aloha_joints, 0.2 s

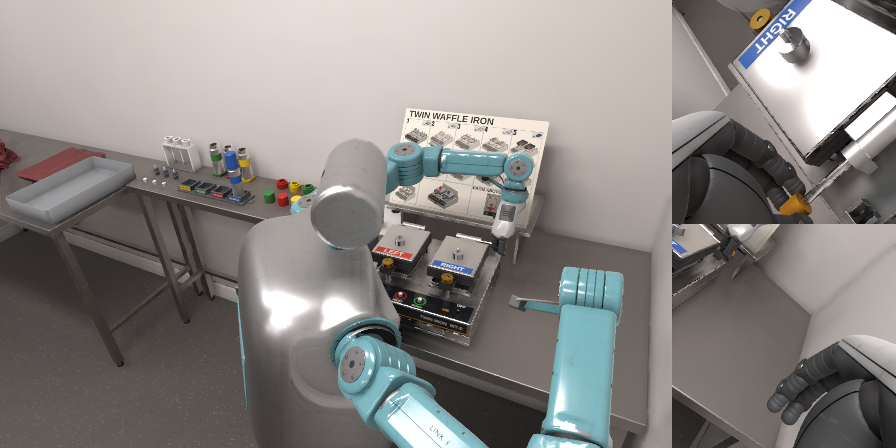R joints 145 76 -105 124 110 -72 11, 400 -263 292, 0 0 -100, 77 64 0, 34, tips 15 22 125, 23 71 126, 6 71 125. L joints 106 28 -95 66 113 -92 -96, 560 198 147, 25 24 -94, 64 69 35, 13, tips 16 -33 124, 24 -61 125, 7 -60 125. Torso joints 282. Base. Camera -55 -711 909, 16 83 -54, 97 -24 -9
[1.851, 0.494, -1.654, 1.145, 1.979, -1.610, -1.668, 0.13, 0.016, -0.033, 0.124, 0.024, -0.061, 0.125, 0.007, -0.060, 0.125, 2.531, 1.333, -1.833, 2.172, 1.913, -1.259, 0.191, 0.36, 0.015, 0.022, 0.125, 0.023, 0.071, 0.126, 0.006, 0.071, 0.125, 0.282, 0.000, 0.000, 0.000]

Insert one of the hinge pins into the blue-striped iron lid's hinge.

[1.851, 0.517, -1.652, 1.177, 1.978, -1.608, -1.659, 0.00, 0.017, -0.048, 0.119, 0.022, -0.053, 0.123, 0.006, -0.053, 0.122, 2.531, 1.333, -1.833, 2.172, 1.913, -1.259, 0.191, 0.36, 0.016, 0.022, 0.125, 0.023, 0.071, 0.126, 0.006, 0.071, 0.125, 0.282, 0.000, 0.000, 0.000]
